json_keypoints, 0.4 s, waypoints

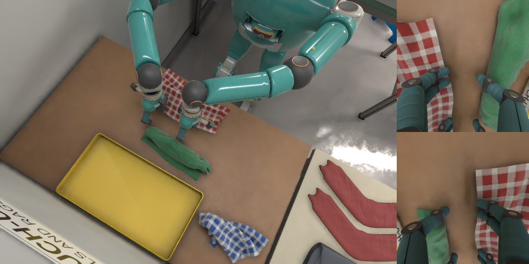R 658 -180 821, 8 0 -100, -100 0 -8, 50, tips 0 -34 145, 12 33 147, -12 33 147. L 652 -47 822, 13 0 -99, 99 -1 13, 49, tips 0 34 145, 12 -33 146, -12 -32 146. Base. Camera 911 82 1669, -31 -10 -95, -49 87 7
{"right": {"points": [648.6, -180.1, 941.0, 693.0, -179.5, 824.1, 623.2, -179.6, 818.6], "thumb": [0.0, -33.9, 145.3], "index": [11.5, 33.1, 146.9], "middle": [-11.5, 33.3, 146.7]}, "left": {"points": [635.9, -47.4, 940.8, 686.1, -47.0, 826.3, 617.2, -46.6, 817.2], "thumb": [0.0, 34.0, 145.5], "index": [11.5, -32.6, 146.0], "middle": [-11.5, -32.5, 146.0]}, "base": [0.0, 0.0, 0.000]}

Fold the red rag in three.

{"right": {"points": [624.4, -185.3, 961.7, 676.9, -184.9, 848.2, 607.6, -184.8, 837.8], "thumb": [0.0, -34.5, 145.3], "middle": [-11.5, 32.9, 146.6]}, "left": {"points": [614.9, -36.8, 961.5, 671.9, -36.6, 850.3, 603.4, -36.2, 837.1], "thumb": [0.0, 34.0, 145.8], "index": [11.5, -32.6, 147.0], "middle": [-11.5, -33.4, 147.0]}}
